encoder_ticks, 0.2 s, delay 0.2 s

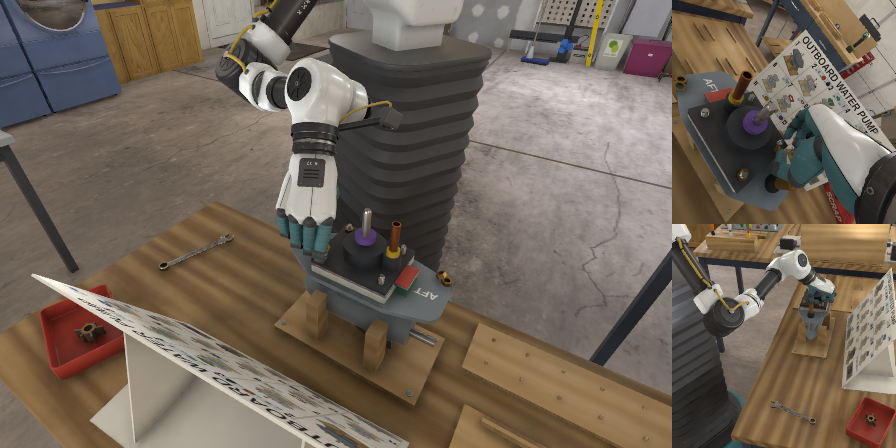R joints -8 46 112 18 -73 51, 413 -456 202, 0 0 -100, 84 -54 0, 9, tips 18 30 107, 18 64 108, 7 44 74, -10 40 66, -22 39 60. Torso joints 450. Base. Camera 781 -631 562, -70 38 -61, 47 88 1
1958,2570,3327,2250,1214,2626,9,18,30,107,18,64,108,7,44,74,-10,40,66,-22,39,60,450,0,0,2048

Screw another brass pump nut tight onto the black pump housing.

2029,2461,3299,2082,1033,2783,9,18,30,107,18,63,107,7,44,73,-10,40,66,-21,39,60,450,0,0,2048
